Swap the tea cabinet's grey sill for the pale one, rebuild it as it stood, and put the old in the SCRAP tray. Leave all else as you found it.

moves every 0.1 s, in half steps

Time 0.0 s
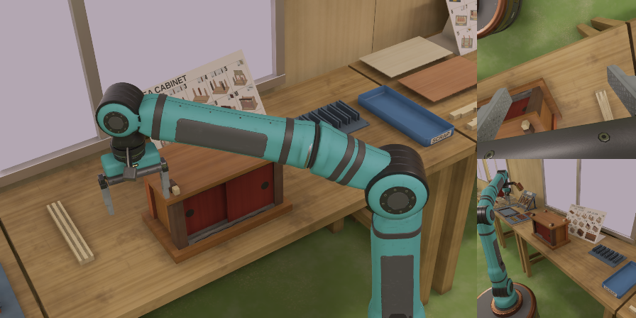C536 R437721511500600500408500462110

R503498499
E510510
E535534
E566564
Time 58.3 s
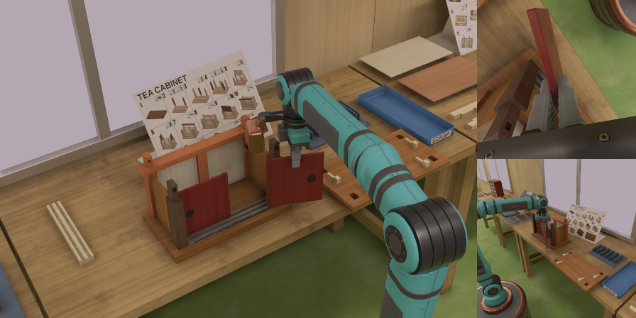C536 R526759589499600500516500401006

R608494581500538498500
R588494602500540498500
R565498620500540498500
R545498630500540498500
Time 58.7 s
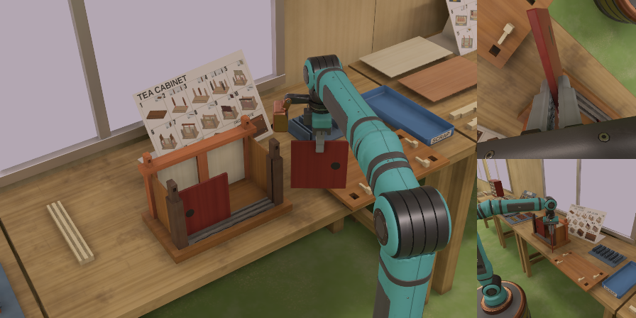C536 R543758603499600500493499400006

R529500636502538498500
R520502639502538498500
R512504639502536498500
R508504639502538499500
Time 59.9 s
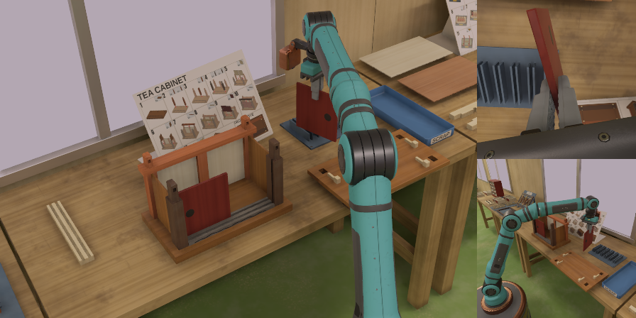C536 R549761675499600499433499426006

R495516630501536499500
R496520622501534499500
R496520596500528500500
R497516565502520501500
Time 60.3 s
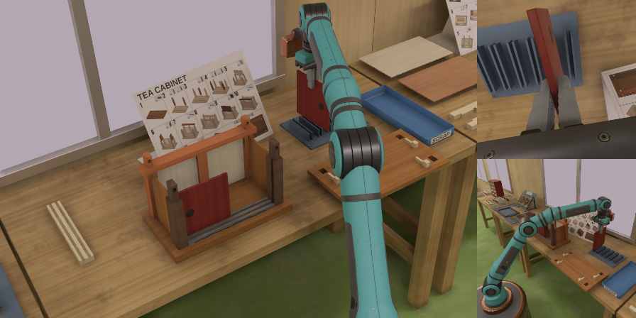C536 R548764697500600500418500442006

R497508532
hold
hold
hold
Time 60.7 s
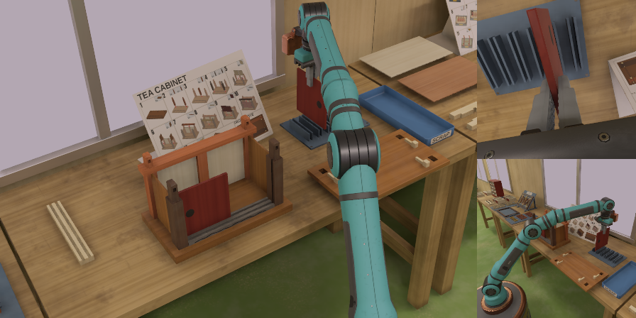C536 R548766704499600500415499448006

hold
hold
hold
R497496498
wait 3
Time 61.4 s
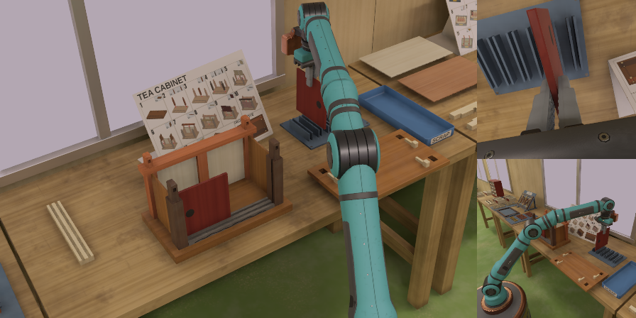C536 R547766704499600500415499447006

hold
R499502497501502498500
R499508497
R498516496
R498520496
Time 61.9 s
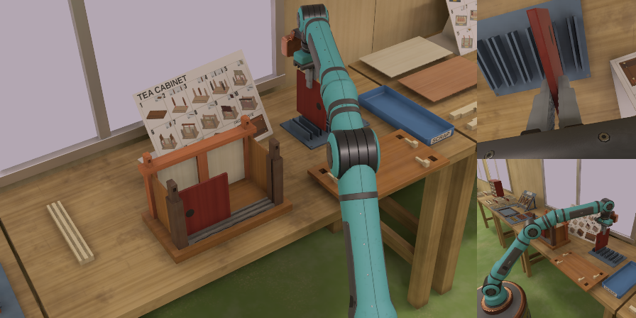C536 R547767704500600500414500448006

R498528496
R499532497
R499534497
R499530497
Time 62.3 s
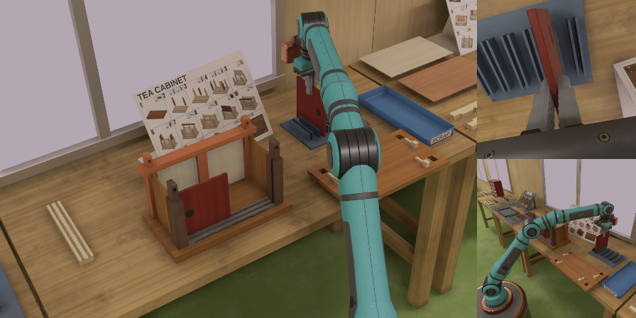C536 R547774704500600500414500448006

R499518497
hold
hold
hold
R499496497500500500518
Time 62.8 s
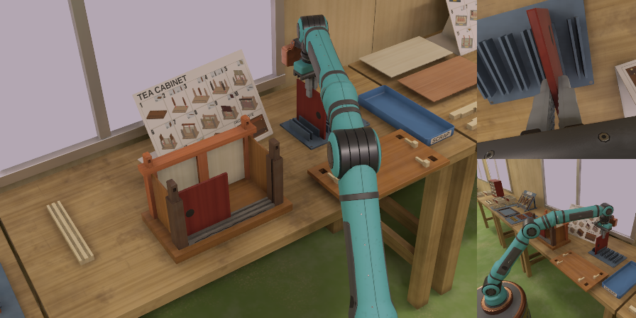C536 R547776704500600500414500448006

hold
hold
hold
R499496497
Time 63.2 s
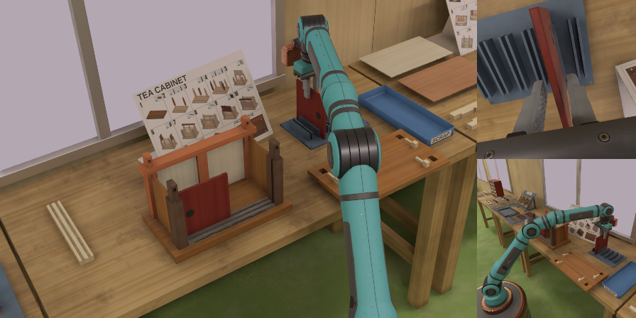C536 R547776704500600500414500448024

R499482497
R498466496
R496442491500502500500
R491428480500508500500
